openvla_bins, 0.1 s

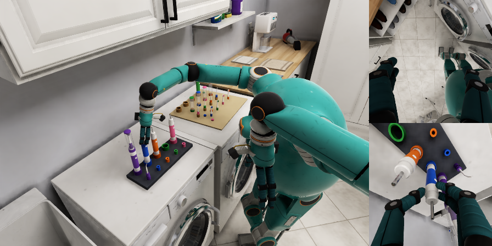R -185 73 1006, -18 85 49, 22 52 -82, 19, tips 0 -18 145, 12 18 147, -12 18 146. L 200 162 625, 7 83 55, -9 -54 84, 126, tips 0 75 145, 12 -74 147, -12 -74 147. Base. Camera 772, -7 -83 -55

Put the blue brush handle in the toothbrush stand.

129 131 130 128 128 128 8 128 128 128 128 128 128 128 128 128 128 128 128 128 128 128 255 128 128 128 128 128 128 128 128 128 128 128 128
